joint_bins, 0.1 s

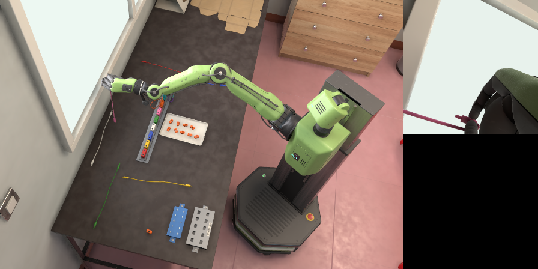R joints -33 119 62 -37 64, 535 -798 347, 4 -99 -10, 92 0 38, 0, tips 18 37 106, 19 56 108, 6 45 62, -10 44 56. Torso joints 497. Base. Camera 1082 217 1669, -42 -34 -84, -72 69 7

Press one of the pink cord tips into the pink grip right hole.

128 128 128 128 128 0 128 128 128 128 128 128 128 128 128 128 128 128 128 128 128 128
